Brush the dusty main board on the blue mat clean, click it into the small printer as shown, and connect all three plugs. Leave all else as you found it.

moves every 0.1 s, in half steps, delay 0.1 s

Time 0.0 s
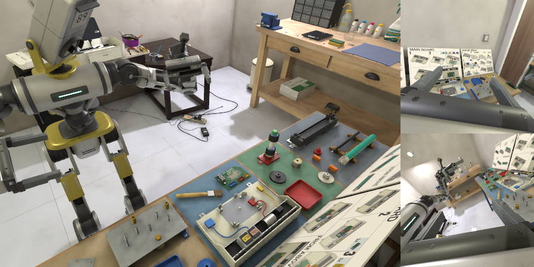C538 R410607362579516559553529421110e329652360 L493586413520507402402512481110e488637513

hold
Re481490494
Re454472486
Re438458483
Re440452484
Re444448485
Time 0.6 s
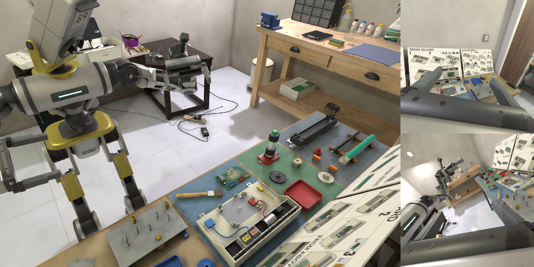C538 R410607362579516559553529421110e322647357 L493586413520507402402512481110e488637513

Re450448487
Re455446490
Re460446491
Re466448494
Re473450495
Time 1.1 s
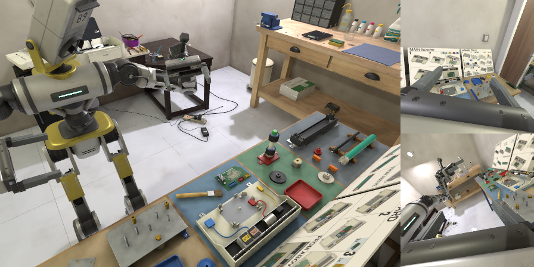C538 R410607362579516559553529421110e309633354 L493586413520507402402512481110e488637513

Re477450496
Re481456497
hold
hold
hold
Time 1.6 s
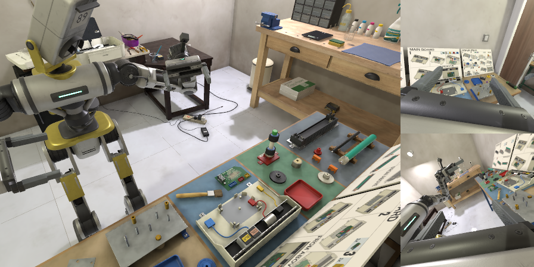C538 R410607362579516559553529421110e303622353 L493586413520507402402512481110e488637513

R506498508499498507460 L493494499500508503460
R514496518498498517460 L482486500499516504460
R521492527495498530460 L470476500499526507460
R523494534491502540469 L459468501499536510466
R519496533487510545500 L450462499499542513500
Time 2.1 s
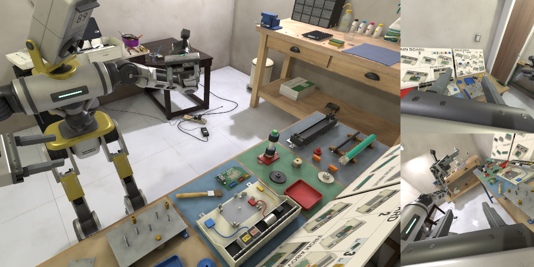C538 R414606366575530559549535420053e307619351 L489582413505507400400508496052e489635513

R510500528486516546500 L446458498499544513500
R503502521486520543500 L446456498498544514500
R495504517484524539500 L447456496497542513500
R490506515484528536500 L451460494498538511500
R484506510482532535500 L456464496499532510500
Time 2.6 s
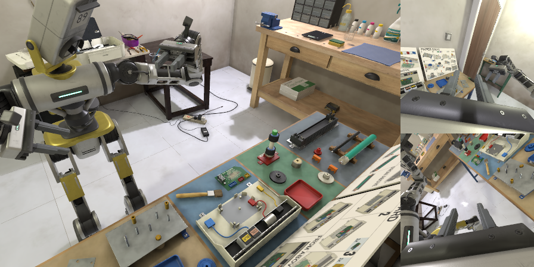C538 R415607372565564541520537409046e314604348 L475571412466504406406497534036e493624511

R479506506482534532500 L461470495499528510500
R475506504482536529500 L466474496499524510500
R469508502480538525500 L470476495499520510500
R460508500477538523500e497450513 L473478495499518507500
R452508500476540518500 L471476493499518507500
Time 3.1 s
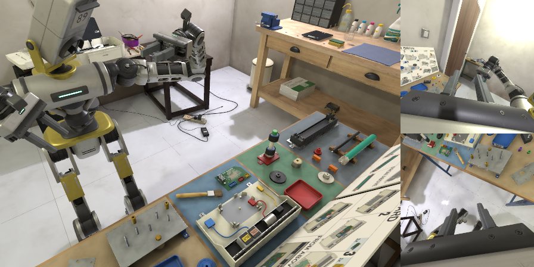C538 R408609374552585507480521404046e316592349 L465563411445500416417489554036e497616507

R446508500475538516500 L464472489499522510500
R452508500479530511500 L446458482500530516500
R465504501485522505500 L428446473501536520500
R480502501 L420440464503536521500
L420440458503532521500
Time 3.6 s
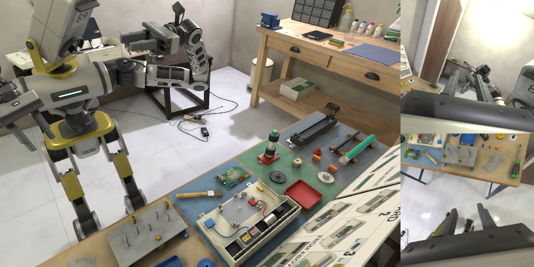C538 R397610374542588478453500412046e314583352 L451552406426492433436479574036e501617486

L423446451504524522500
L426454442510516522500
R500500500500500500500 L431464433515506522500
L436474427522496520500
L450494429528484514500
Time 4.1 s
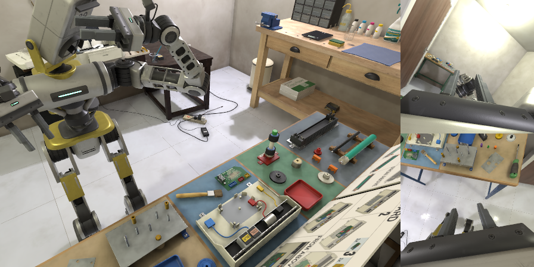C538 R396610374542588478453500412046e313582352 L431540391419482445454461580036e499608461

L471514437533476508500
L493532454536470502500
L509546468538468496500
L525558484538470491500
L535564496537470485500
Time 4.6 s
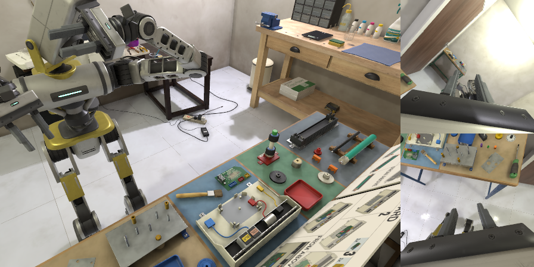C538 R396610374542588478453500412046e313582352 L426547378434501425440439552036e498591463

L543568509537472482500
L546570517537474479500
L550574525538476478500
L553574534538478475500
L556574539538480472500
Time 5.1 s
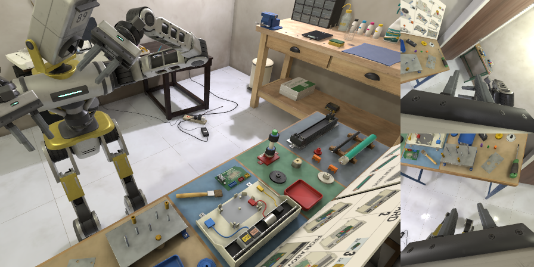C538 R396610374542588478453500412046e313582352 L438566382457538418421440513036e498584474

L559576545536482471500
L561576549535482470500e496492534
L563574553535484470500
L564572557536486468500
L566572561535486467500
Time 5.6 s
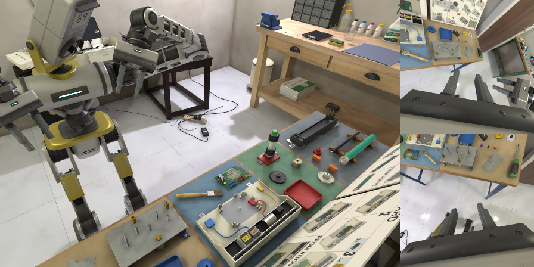C538 R396610374542588478453500412046e313583352 L454586394485571431408464483036e497583483

L566570564535486467500
L563566561533488468500
L550550549527492476500
L535534533517496483500
L517516517508498491500
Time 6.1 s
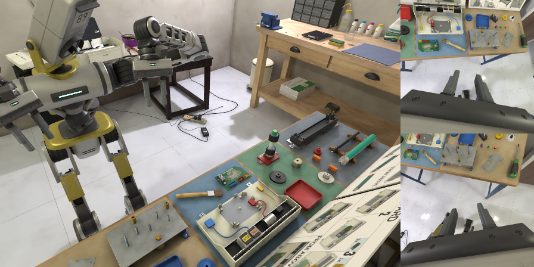C538 R396610374542588478453500412046e313583352 L470602409512587453405496468036e498585489

L504506504
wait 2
L500500500
hold
B500500502
B500500509
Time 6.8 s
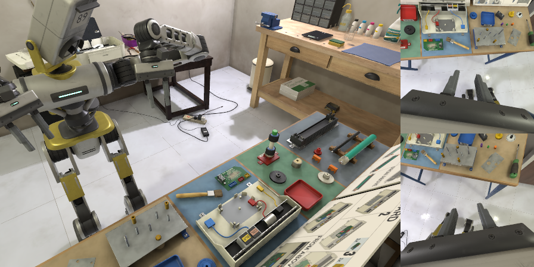C538 R396610374542588478453500412046e313583352 L471603411515588455405500468036e498586490

B500500520
R501500501 B500500531
L501500501 B500500540
B500500549
L500500503 B500500558
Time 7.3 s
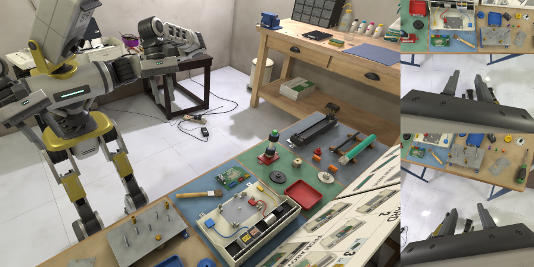C538 R404610376543588482461500408046e323583348 L475603419519588456408500460036e495586501

B500500565
R501500501 B500500570
B500500575
L500500500503498500500 B500500579
B500500581
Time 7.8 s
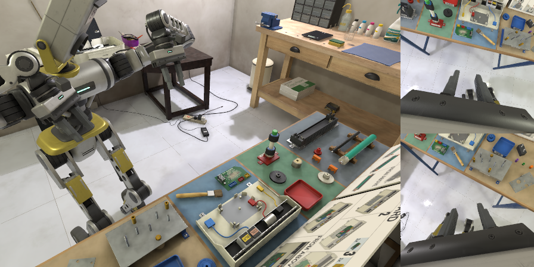C538 R424610386546588493484500401046e352583338 L482603445529588462421499439036e481586529

L500500500500500500500 B500500581
R500500500 B500500580
B500500577
B500500573
B500500569
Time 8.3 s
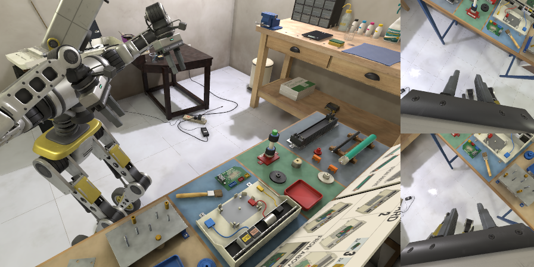C538 R443610404546588507514500401046e389583337 L482603478539588473443500418036e456586558

B500500563
B500500555
B500500547
B500500538
L501500499 B500500528
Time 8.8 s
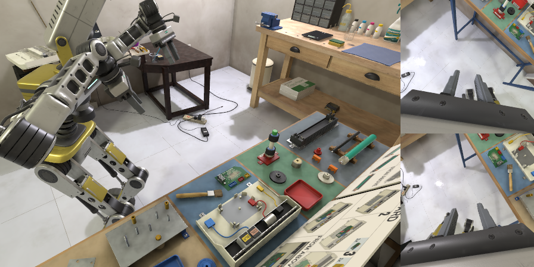C538 R454610421544588517536500407046e416583344 L475603501544588482463500407036e433586573

R500500497 B500500517
L501500496
B506500501
B516500501
R503502500 B528500502
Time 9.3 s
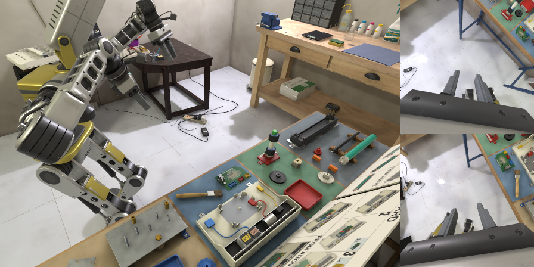C538 R457610425543588519541500409046e423583346 L473603506545588485468500405036e427586576

L504502501 B539500503
B549500504
B557500505
B562500505
B565501505
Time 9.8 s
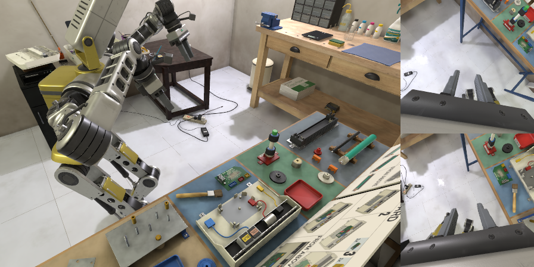C538 R479610425543588520542500409046e446583345 L495603506545588485469500405036e448586576

B566501505
B566500505
B563500504
B557500504
B550500504
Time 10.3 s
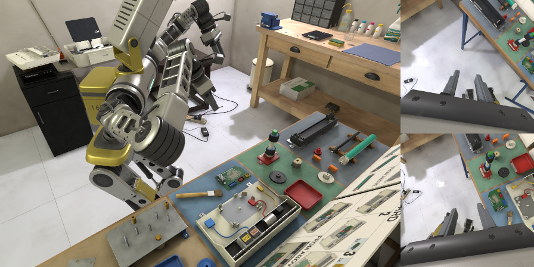C538 R515610425542588521544500410046e483583345 L529603507545588486471500404036e481586575

B542500503
B532500502
B520500502
B508500501
B501500495
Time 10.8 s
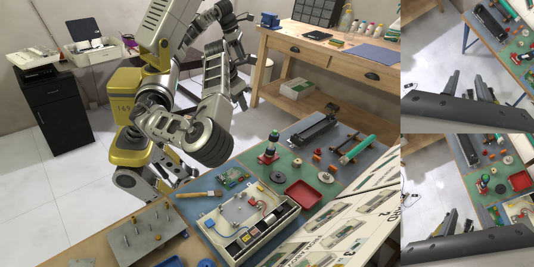C538 R536611425542588521545500411046e505583345 L549603507545588487472500404036e500586575

B500500486
B502500476
R501500499 B503500465
L501500499 B504500455
B504500446
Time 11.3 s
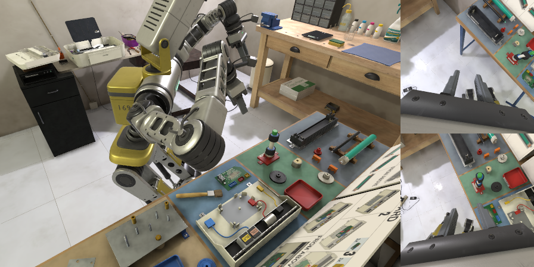C538 R534610420543588518539500408046e498583341 L553603501544588484466500406036e508586571

L501500499500502500500 B505500439
B505500432
R499500499 L499500499 B505500427
B506499423
B506499420
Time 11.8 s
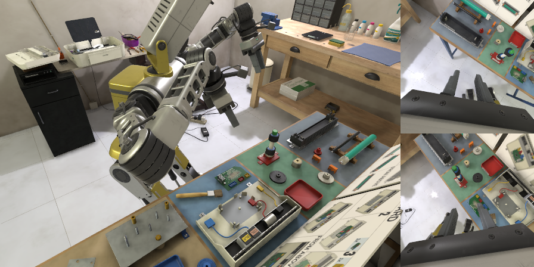C538 R526610401546588508516500401046e472583333 L563603476539588474444500417036e536586555

L501500499 B506500419
B505500420
B505500422
B506499425
B506499429
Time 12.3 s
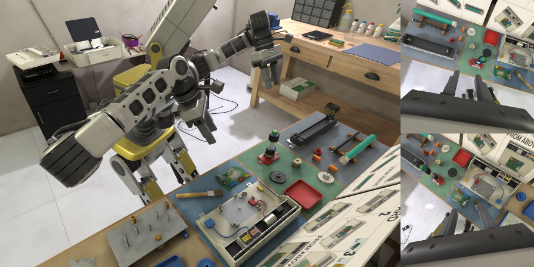C538 R509610382547588494486500401046e438583333 L566603442529588463422500437036e564585525

B505500435
B504500443
L500500503 B503500452
B502500461
B502500471
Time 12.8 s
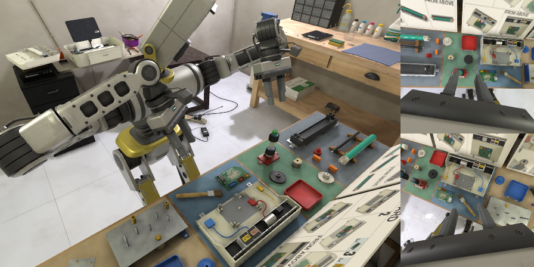C538 R492610370544588483464500407046e412583339 L562603415520588458410500457036e579586497

R501500501 L500500503 B502500481
hold
R503500500 L501500501500498500500
R501500501
hold
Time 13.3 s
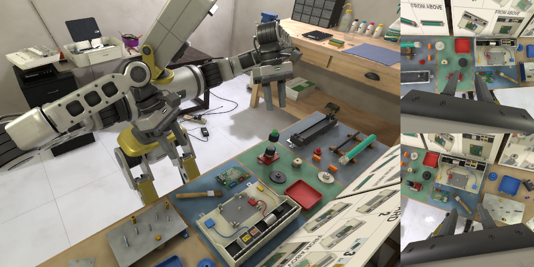C538 R488610368543588481458500409046e406583341 L560603409518588457408500462036e582586490

L500500500
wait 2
R500504500 L500504500
R500516500e500516500 L500516500e500516500
R500532500e500534500 L500532500e500532500
R500546500e500544500 L500546500e500544500
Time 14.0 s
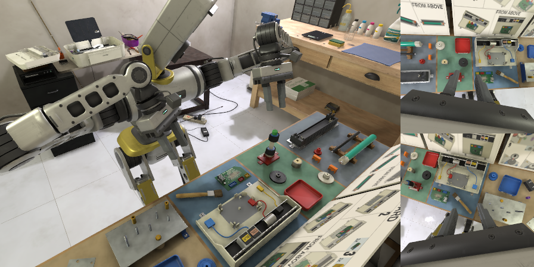C538 R488612368543588481459500409046e406584341 L560605409518588457408500461036e582587490

R500552500e499546499 L500552500e501548501
R500548500e499544499 L500548500e501544501
R500540500e500540500 L501540499e500540500
R500536500e501538501 L500536500e499538499
R500526500e501536501 L500528500e498534496
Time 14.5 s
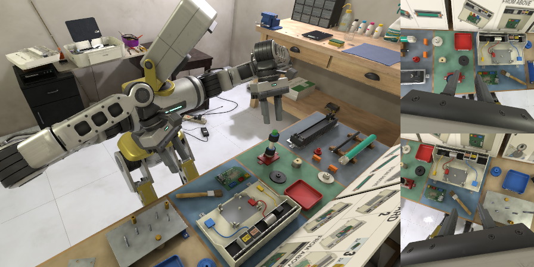C538 R488624368543588481458500409046e406596341 L560617409518588457408500461036e582599490

R500512500
hold
hold
R500502500
hold
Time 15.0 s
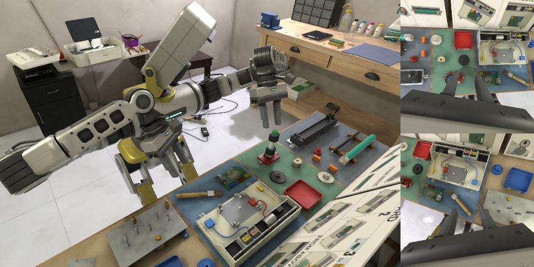C538 R488628368543588481459500409046e406600341 L560620409518588457408500461036e582603490

R503504500500498500500
R510514504500490503500
R522530509500480506500
R536552513501468508500
R547568520501458511500
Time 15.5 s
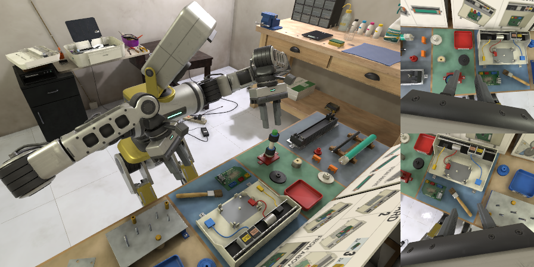C538 R491632369542589485468499405046e409602340 L560621409518588457408500461036e582603490

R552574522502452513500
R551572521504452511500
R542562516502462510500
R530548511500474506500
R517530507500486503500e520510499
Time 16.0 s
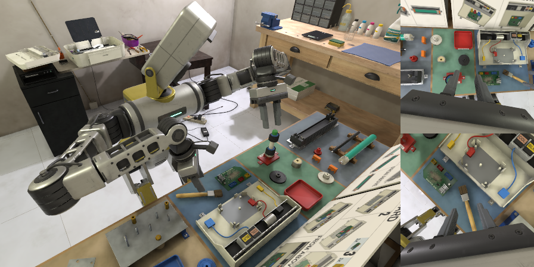C538 R504650374535594502507500400046e423610336 L560621409518588457408500461036e582603490

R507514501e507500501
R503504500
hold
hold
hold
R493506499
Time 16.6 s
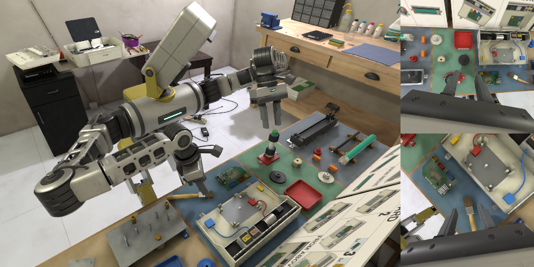C538 R505653375534594504511500401046e425612336 L560621409518588457408500461036e582603490

R489514498
R491524498500498500500
R497530497
R503534500
R508532499
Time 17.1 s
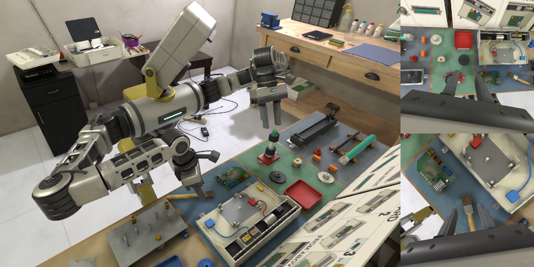C538 R504659374534594504511500401046e423614335 L560621409518588457408500461036e582603490

R509528502
R507520501
R504510501
hold
hold
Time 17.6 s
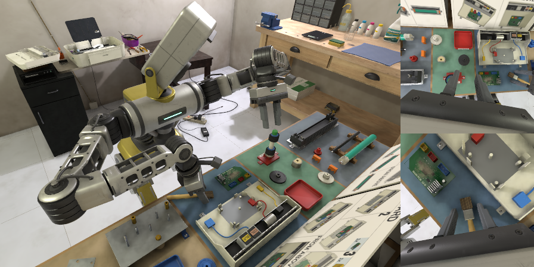C538 R506664374534594504511500401046e425617335 L560621409518588457408500461036e582603490

hold
R494486498
R489472498
R479462497
R470458495500498500500
R470466495
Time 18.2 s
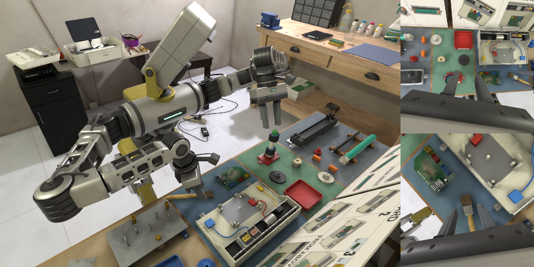C538 R503659374534594504511500401046e423615335 L560621409518588457408500461036e582603490

R477480496501498501500
R487492497501498501500
R496498499
hold
hold
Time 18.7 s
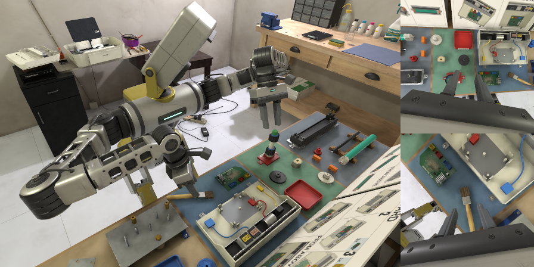C538 R498654373534594505513501401046e417614336 L560621409518588457408500461036e582603490

R503512500
R506526502
R509536502
R511538502499500499500
R510532504e507506498
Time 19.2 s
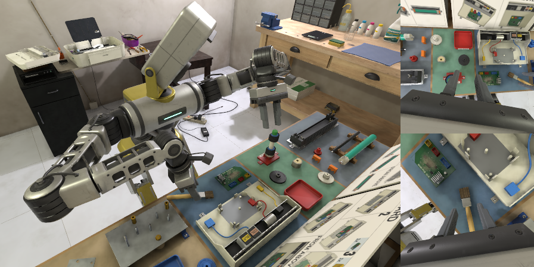C538 R500660373534594505513501401046e418616335 L560621409518588457408500461036e582603490

R506522502
R503510500
R501504499
hold
hold
R500500500500500500460
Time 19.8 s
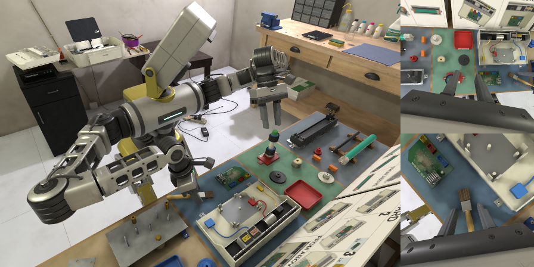C538 R501664373534594504513500401046e420617335 L560621409518588457408500461036e582603490

R500500500500500500460
R500500500500500500463
hold
R500498500499502501500
R500484503502506504500
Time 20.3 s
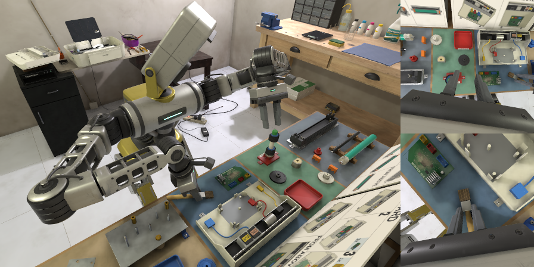C538 R501664373534594504513500401021e420617335 L560621409518588457408500461036e582603490

R502468507503512508500
R505456515508522515500
R510454528510532522500
R519466538512538526500
R524482545512540529500
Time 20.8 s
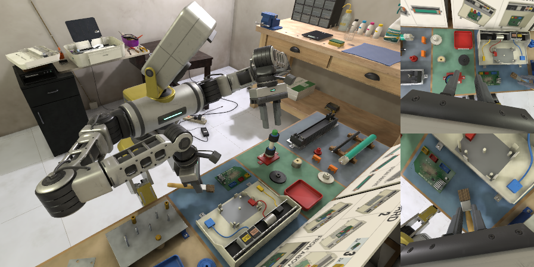C538 R502656377525597504497505400021e428611336 L560621409518588457408500461036e582603490

R528492546512542529500
R531492546512542529500
R533492548512542529500
R534492546513542528500
R535492545513544528500
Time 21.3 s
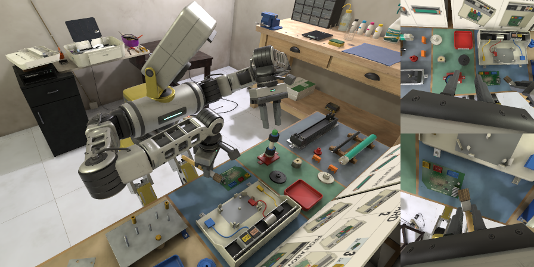C538 R510652389500599511457510410021e450604343 L560621409518588457408500461036e582603490

R535494542513542528500
R536496540512540529500
R533498538512538526500
R526502531510530519500
R515508522505518512500
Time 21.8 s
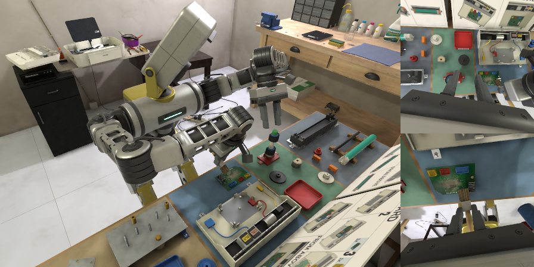C538 R519651400481595525425503434021e466603352 L560621409518588457408500461036e582603490

R507512514503508505500
R502510507
R499506501
hold
hold
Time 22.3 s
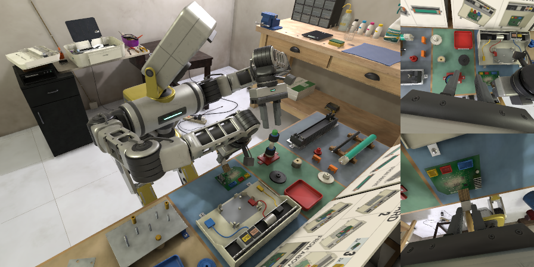C538 R521653404478593530420500440021e469605353 L560621409518588457408500461036e582603490

hold
hold
R508502515491502495500
R513506530485502490500
R514514539488500492500
R512520532
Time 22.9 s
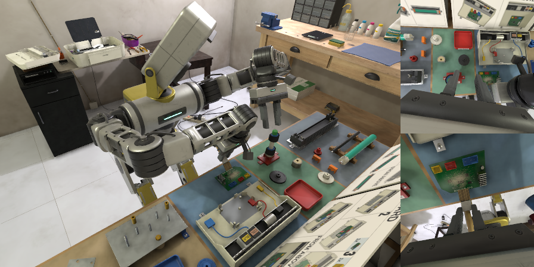C538 R523654408483596523419500441021e471603355 L560621409518588457408500461036e582603490

R512520511
R515514489
R518508476
R522506469
R525506466
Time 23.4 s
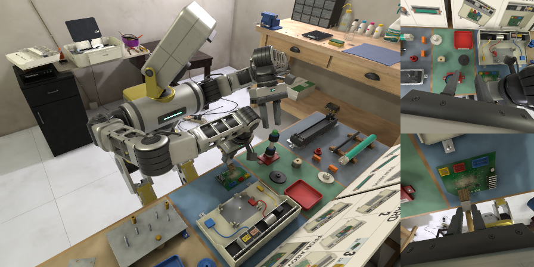C538 R527657408483596523419500441021e474604358 L560621409518588457408500461036e582603490

R524504467
R517498475
R508490485
R489486509
R471488530
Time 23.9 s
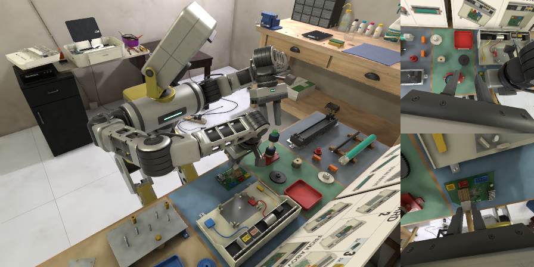C538 R531656402483596523419500441021e475605358 L560621409518588457408500461036e582603490

R463498539
R465508536
R484514515
R505514491
R518508476
